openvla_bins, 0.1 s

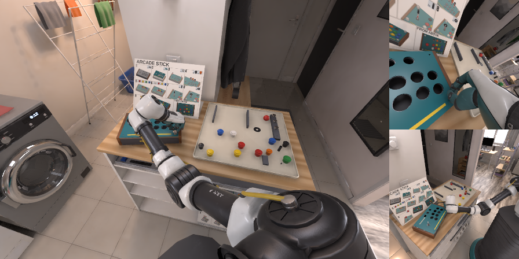R -94 4 772, -1 72 69, 79 -41 45, 0, tips 26 48 119, 23 56 124, 10 57 124, -10 43 56, -22 42 51. Base. Head -38 42. Camera 610, 2 -73 -69

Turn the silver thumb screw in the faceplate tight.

128 128 128 128 128 128 0 128 128 128 128 128 128 128 129 129 128 128 128 128 128 128 128 128 128 128 128
